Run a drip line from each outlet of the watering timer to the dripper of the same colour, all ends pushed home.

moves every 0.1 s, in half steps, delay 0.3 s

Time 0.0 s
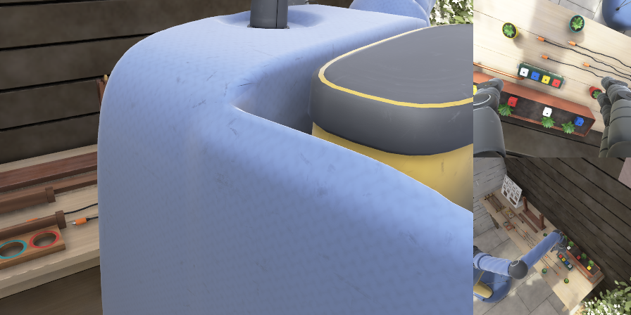C529 R550591597501600499433500426152t500408677i515590678m485590678e612477509

R501496496
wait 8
Rt500501500i500499500m500499500
R499494497t500509500i500491500m500491500
Rt500512500i500488500m500488500
R500494496t500511500i500489500m500489500
Rt500509499i500490499m500490499
Rt500507499i500489499m500489499
Rt500506500i500489500m500489500
Rt500506500i500488500m500488500
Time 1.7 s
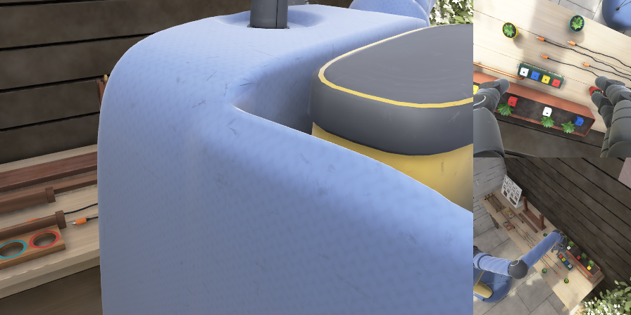C529 R550591597501600499433500426135t500421677i515577679m485577679e612477509

Rt500507500i500488500m500488500
R500494496t500508500i500488500m500488500
R500492494t500508500i500488500m500488500
Rt500509500i500488499m500488499
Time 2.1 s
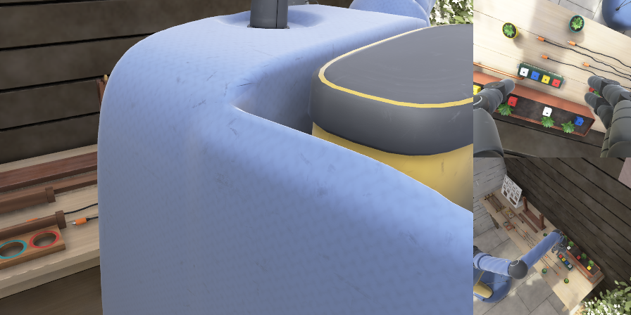C529 R550591597501600499433500426116t500427677i515566678m485566678e612477509

Rt500509500i500488495m500488495
Rt500509500i500488489m500488489
Rt500509500i500486483m500486483
Rt500509500i500489487m500489487
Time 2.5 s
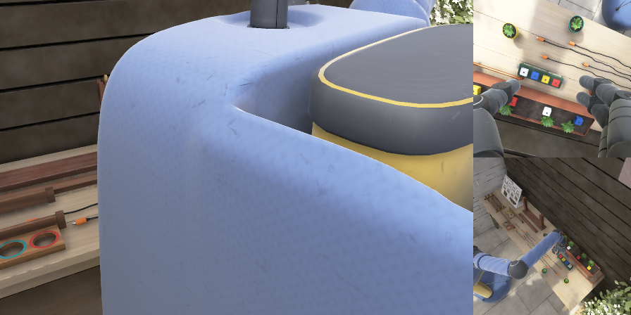C529 R550590597501600499433500426088t500439677i515549678m485549678e613476509

Rt500512493i500490492m500490492 B500499500
Rt500512488i500490498m500490498 B498496500
Rt500512484i500494499m500494499 B494491500
Rt500512488i500495500m500495500 B491485500
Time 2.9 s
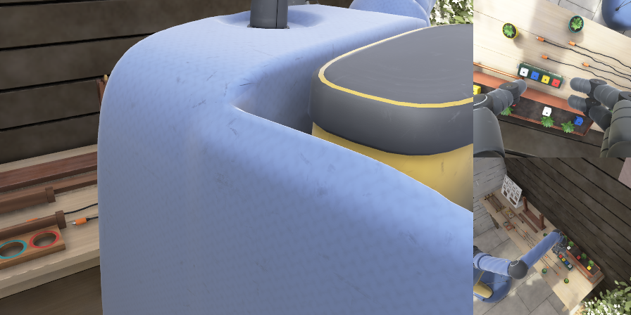C529 R550590597501600499433500426061t500449677i515533661m485533661e613476509

Rt500510493i500496500m500496500 B489479500
Rt500508497i500496500m500496500 B486474500
Rt500506499 B483470500
Rt500505500 B482466501
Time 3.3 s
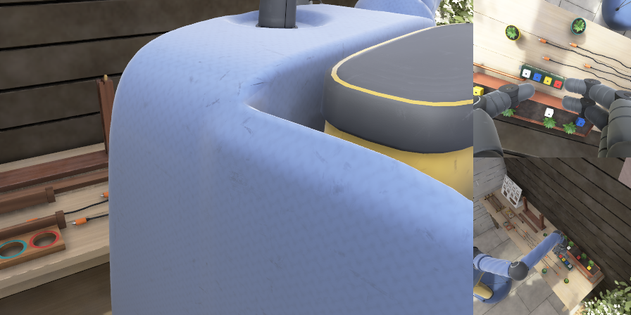C529 R554590598501600499433500426039t500464661i515526660m485526660e617476510

Rt500503500 B480463501
Rt500506498i500497498m500497498 B478461500
Rt500500499i500499500m500499500 B477459500
Rt500504499i500496499m500496499 B477458500
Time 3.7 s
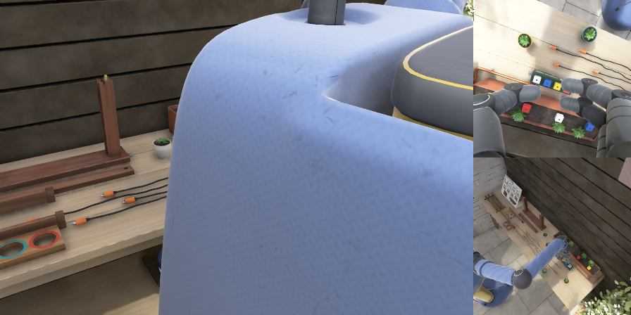C529 R570590604501600499433500426026t500473658i515522660m485522660e635476517

Rt500500501i500501501m500501501 B477458500
B477458500
B478460500
B479462500
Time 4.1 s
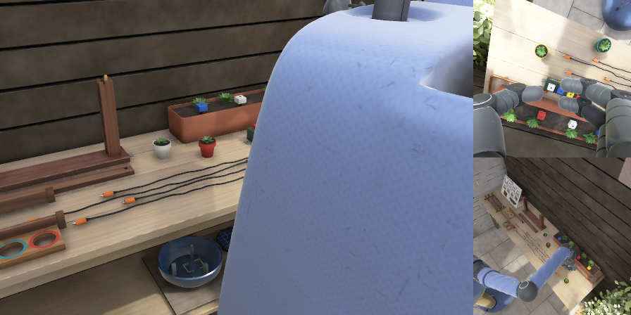C529 R587590610500600499433500426022t500476657i515520659m485520659e650476522

B481465500
B483469500
B485473500
B487478500
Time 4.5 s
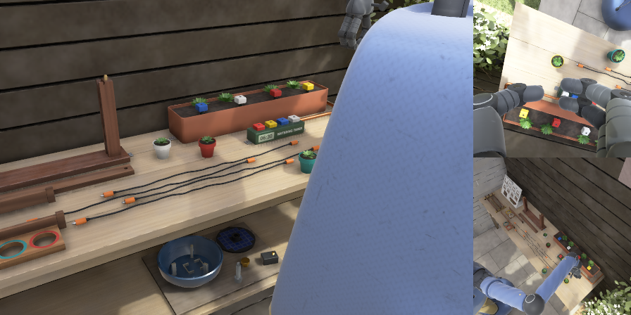C529 R606590617500600499433500426022t500477658i515521660m485521660e669476528

B490483500
B494488500
B497494500
hold
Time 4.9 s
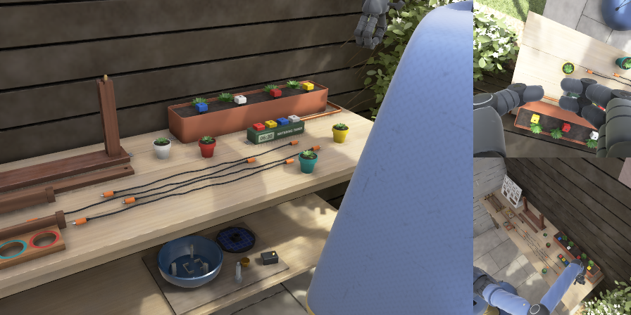C529 R620590622500600499433500426022t500477658i515521660m485521660e684476534

hold
hold
hold
hold
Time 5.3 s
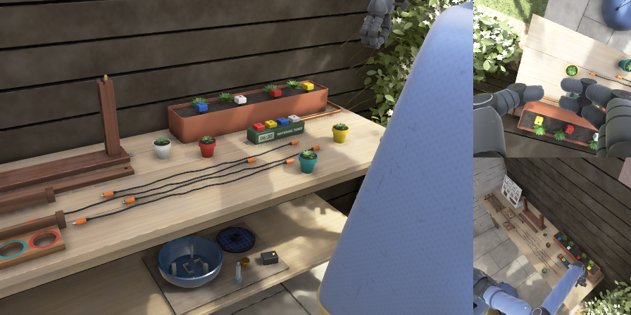C529 R623590623501600499433500426022t500477658i515521660m485521660e685476534

hold
hold
hold
hold
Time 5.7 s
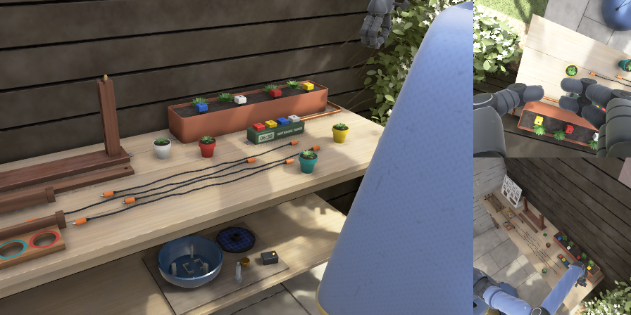C529 R623590623501600499433500426022t500477658i515521660m485521660e685476534

R501496496
R503498497
R503498497500502500500
R503498497499502502500
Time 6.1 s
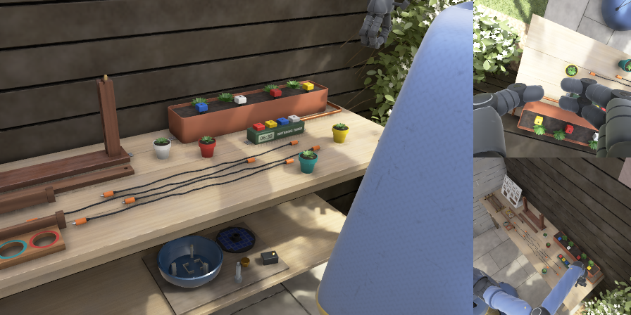C529 R623590622501600499433500426022t500477658i515521660m485521660e685476534

R504498495501502503500
R506500496501504503500
R508502497499504502500
R508502497499504502500
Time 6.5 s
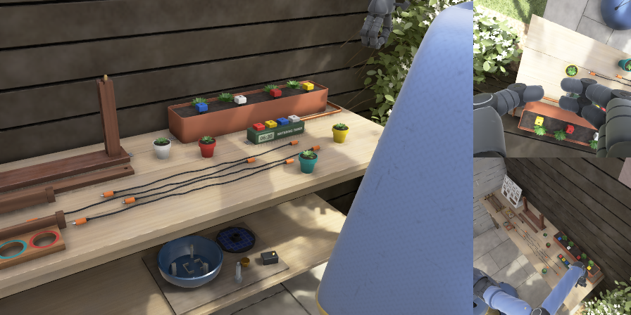C529 R623590623500600499432499427022t500477658i515521660m485521660e686477534

R508502497501506503500
R510502497500506504500
R510502495500506504500
R510504495500506504500
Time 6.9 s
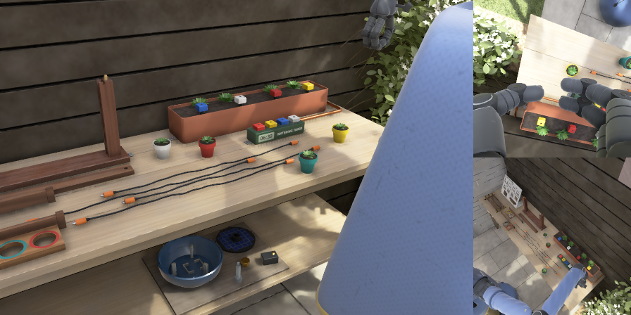C529 R625592622498600499430498429022t500477658i515521660m485521660e689479534

R510506495499506504500e512514503
R510506495499508504500
R508506497500508504500
R510508495500508506500
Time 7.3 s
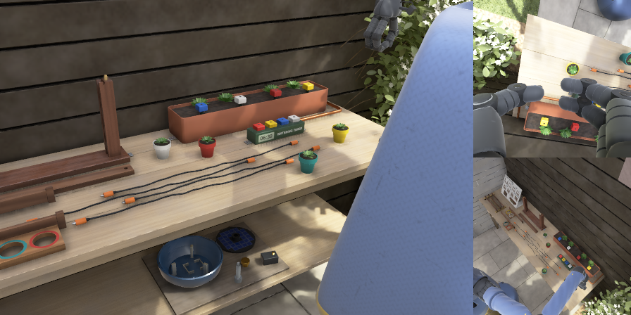C529 R627593622494600499427495432022t500477658i515521660m485521660e694482533

R510510495500508506500
R508510495500508506500
R508512495498510506500
R507512494498510506500
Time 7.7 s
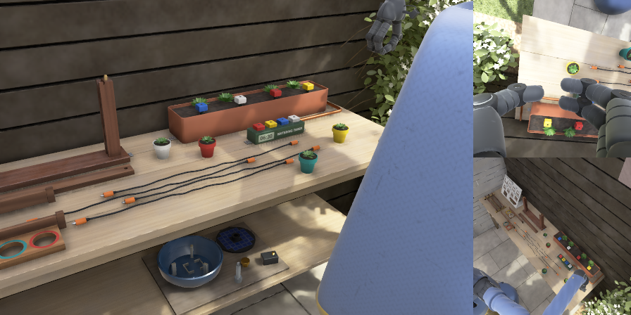C529 R629595622490600499423492437022t500477658i515521660m485521660e698485532

R507514494498510506500
R505514493499510508500
R502516494499510508500
R503518493497510507500
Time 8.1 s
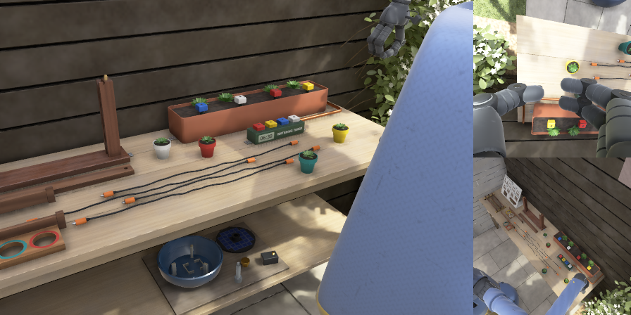C529 R631600621485599498418487444022t500477658i515521660m485521660e705492531

R498518493497510507500
R497520492497510507500
R494522493496510509500
R492520493496510509500
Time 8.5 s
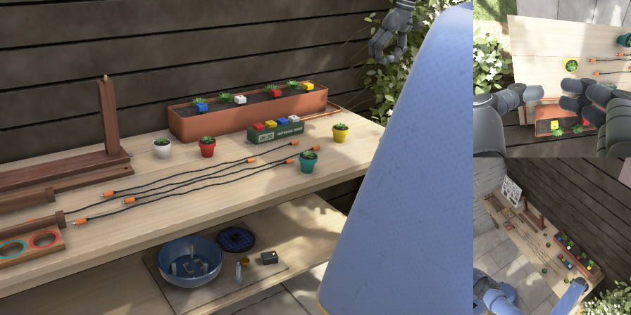C529 R631604620479598498415481451022t500477658i515521660m485521660e710499531

R488522491496512509500e520550508
R486522492496512509500e520554510
R482522491496510509500e515552510
R480522490494510509500e513548510
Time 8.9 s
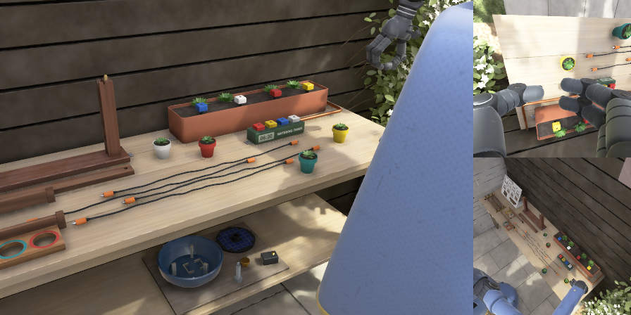C529 R629609620473596497413475457022t500477658i515521660m485521660e714504531

R476522491494510509500e510550513
R473522492494508509500e510550513
R469522492494508510500e508552514
R465520491494510510500e506552513
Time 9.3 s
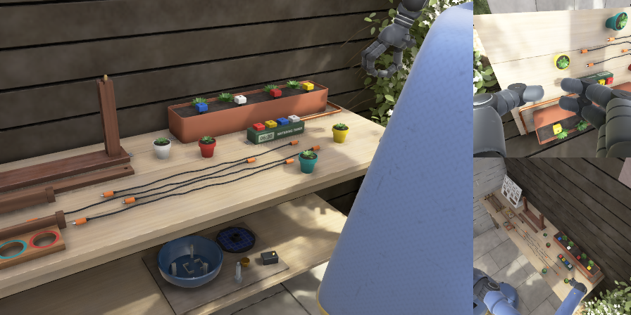C529 R624615618466594496412466467022t500477658i515521660m485521660e719517532

R461520489494508510500e503552514
R458518488494508510500e500552515
R455516489494508509500e498552516
R451516487494508509500e495550517
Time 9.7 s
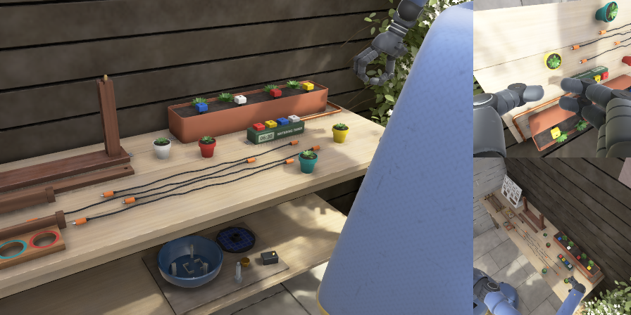C529 R617620617459591495413459473022t500477658i515521660m485521660e720525534

R449514489494506510500e493546517
R445512487494506510500e488546519
R440508487492506510500e485546522
R437506486492506510500e482544523
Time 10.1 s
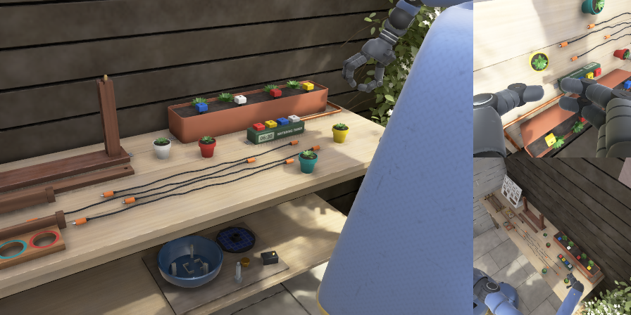C529 R607625615453588493414452481022t500477658i515521660m485521660e720536537

R435506485493506508500e480542524
R435500485494504509500e480538522
R434498483494504509500e476540523
R430496481493504508500e473538524
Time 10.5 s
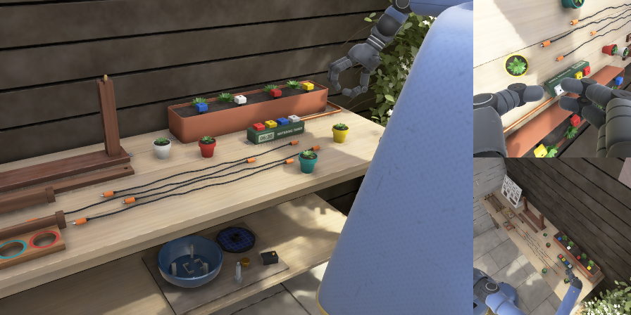C529 R593627613446584490417445488022t500477658i515521660m485521660e717545541

R428492481493502508500
R426492480493502508500
R424486479494502509500
R423484476495502507500e467524524
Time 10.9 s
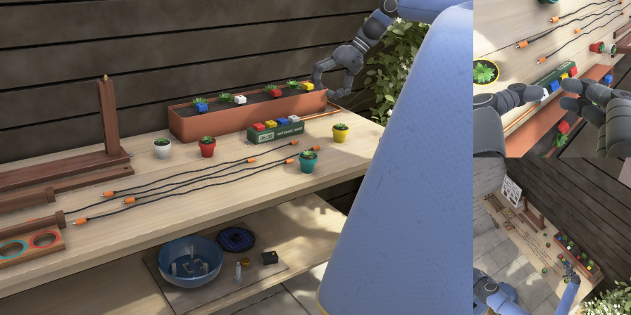C529 R577627610441580488420440493022t500477658i515521660m485521660e712554547

R423482476495502507500
R425478477493502506500
R428480474492502503500e462510526
R430480470494502504500e463500524
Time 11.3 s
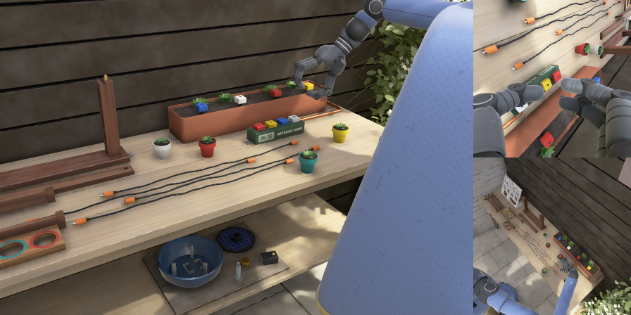C529 R560625606437576485423436497022t500477658i515521660m485521660e705560552

R419474464492502503500e453498531
R428480465492502499500e452498529
R438488465490502498500e456502526
R444488463489504496500e456496524
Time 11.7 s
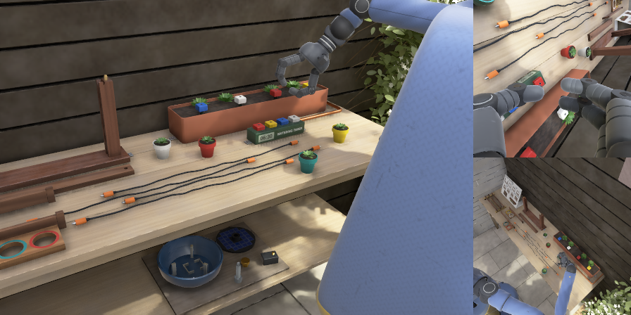C529 R543621600435573482425434502022t500477658i515521660m485521660e694563560

R454498465488504491500e455492521
R460502465488506491500e460496521
R465506463487506489500e460492521
R471510463488506487500e460488519
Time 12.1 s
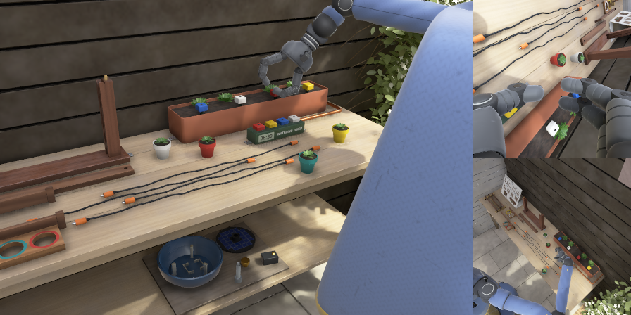C529 R530620593437574477423437509022t500477658i515521660m485521660e684562565

R476510467489508485500e461486517
R480512469489508483500e460482514
R484512470490508481500e457482516
R485508473490510481500e461480517
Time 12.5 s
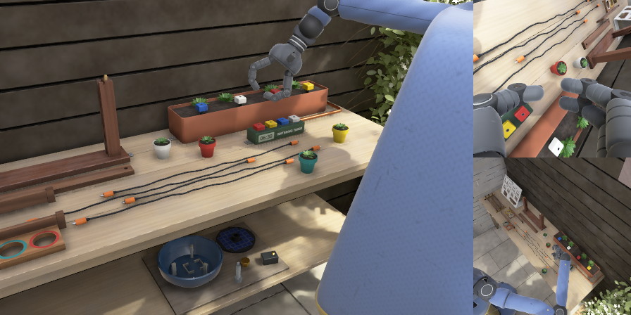C529 R524622586443578473418446519022t500477658i515521660m485521660e675560569

R489508474492510482500e461474511
R492508476492510482500e465478512
R494504478495510481500e465474512
R495504481497510481500e462470509
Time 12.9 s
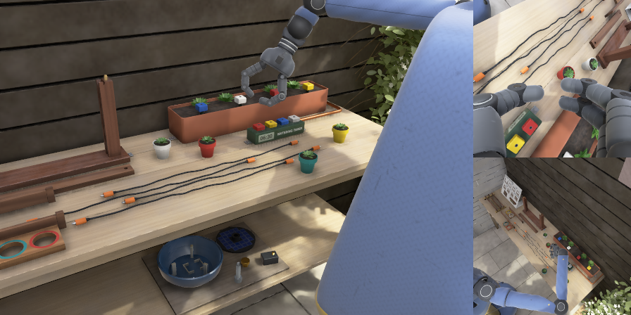C529 R521625581451582471414458528022t500477658i515521660m485521660e669556572

R498504482497510481500e463472507
R499500487497510481500e465470508
R503500488498512482500e468468505
R504500489500512483500e471470504
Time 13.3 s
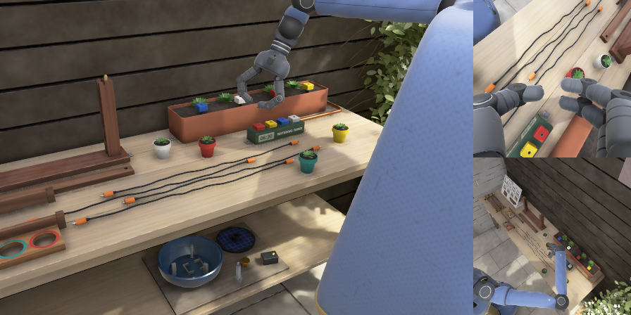C529 R520628577460587471411472537022t500477658i515521660m485521660e661550574

R507496492500512483500e475472503
R507496494500512483500e471464502
R508496497502512484500e474466501
R510494497502512484500e478468500
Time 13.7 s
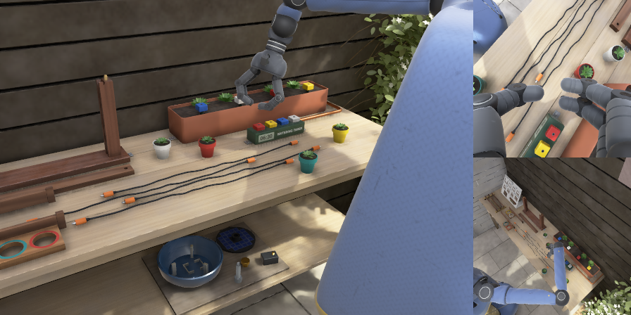C529 R521628575470591473412484545022t500477658i515521660m485521660e654543575

R511492498502512484500e477468499
R511492500503512486500e477466498
R512492503503512486500e482468497
R512490503505512487500e480468496
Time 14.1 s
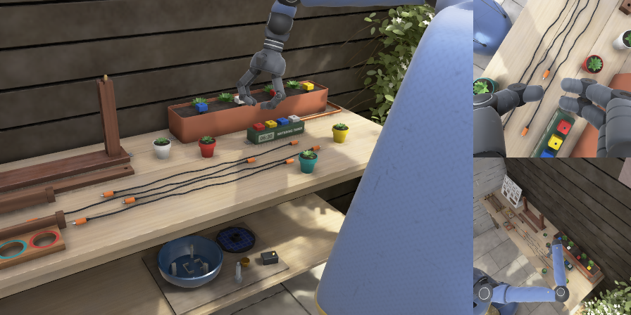C529 R523628575478595476416494553022t500477658i515521660m485521660e649535575

R514488503505512487500e482474497
R516488504505512487500e482476497
R515488506504512489500e483472495
R513488505504512489500e487472495
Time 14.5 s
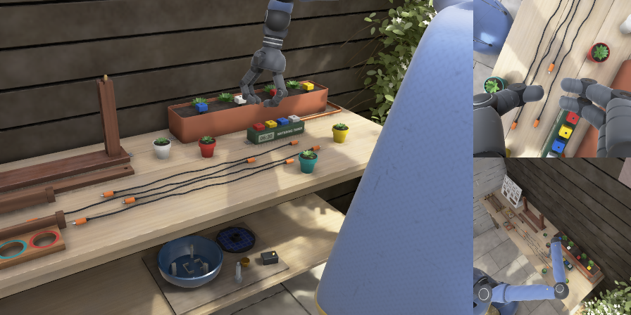C529 R527626577487597480422502562022t500477658i515521660m485521660e645526574

R513488505504512489500e487474495
R516488504506510490500e487476495
R515488506506510491500e487478495
R513488505506510491500e489480496
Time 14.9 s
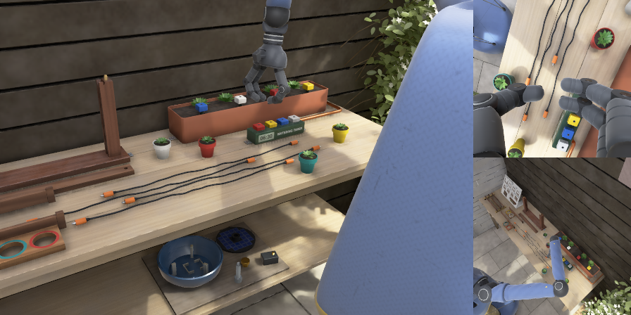C529 R530624579493598484428506569022t500477658i515521660m485521660e642520573

R513488505505508493500e491480494
R511488504505508493500e491480494
R511488504505508493500e489484496
R511488504503508493500e493488497
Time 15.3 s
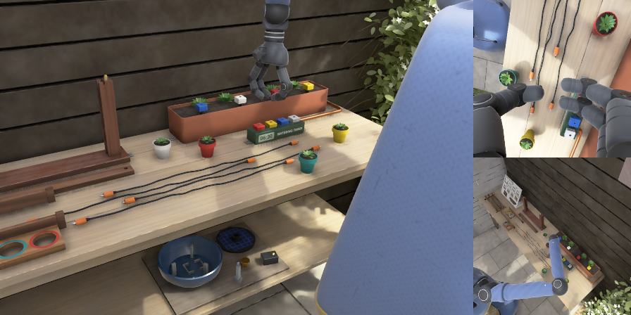C529 R533622581498599488434508574022t500477658i515521660m485521660e640514572

R509488504502506494500e493488497
R509490504504506495500e493488497
R508492501e494492498
R506492500503504497500e494494498
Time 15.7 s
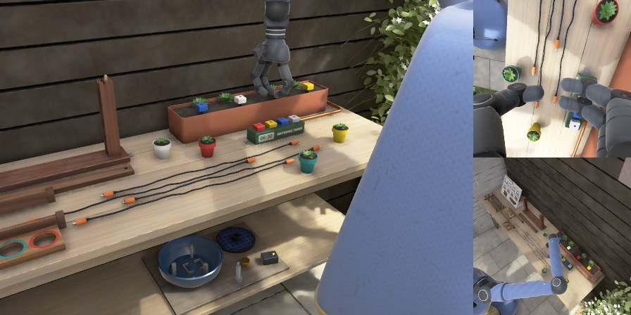C529 R536620582502600490439509578022t500477658i515521660m485521660e639510570

R506492500e494494498
R504492500501502498500
R503494499501502498500
R503496499
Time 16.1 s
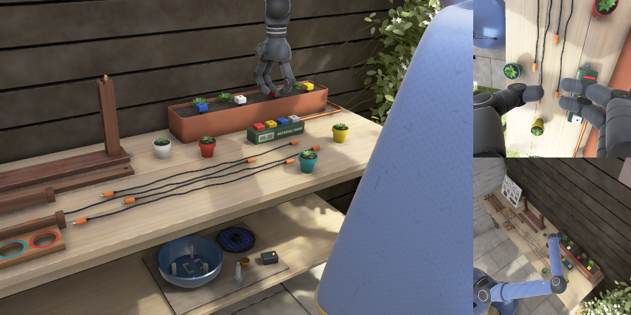C529 R537619583504600492441509580022t500477658i515521660m485521660e638508570

hold
hold
hold
R500514496
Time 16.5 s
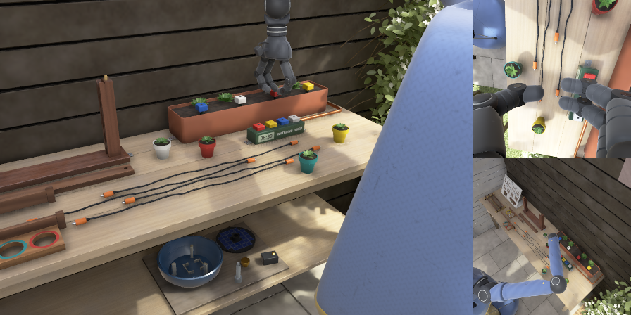C529 R538619584505600492442509581022t500477658i515521660m485521660e638508569

R499534497
R501556498
R501572498502502501500e487532512
R501588496e484536513
R499592497e479546515
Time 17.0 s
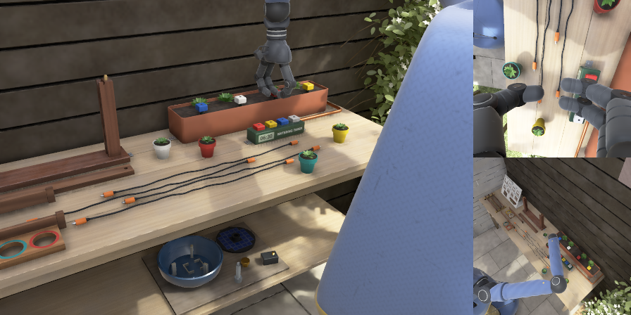C529 R538623583505600492442509581022t500477658i515521660m485521660e637510570

R501588498e485558518
R501576498e493570519
R501556496502500501500e499556514
R501536496e499532508
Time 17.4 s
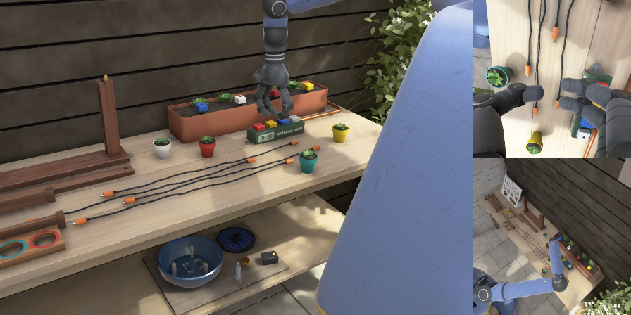C529 R538642584506600493443509581022t500477658i515521660m485521660e634517573

R500514496
hold
hold
hold
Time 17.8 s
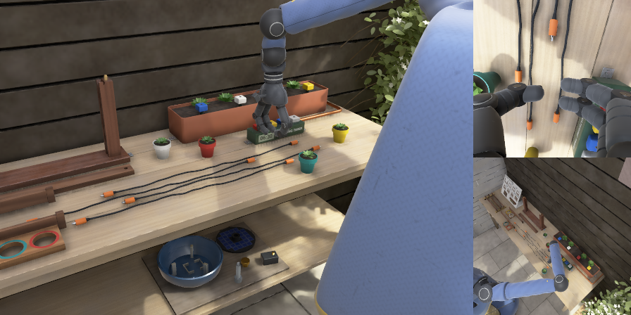C529 R538656584506600493443509581022t500477658i515521660m485521660e633527576

R495512492500498500500
R489530485499496502500
R484546481499492502500
R484552481500492500500e483548511
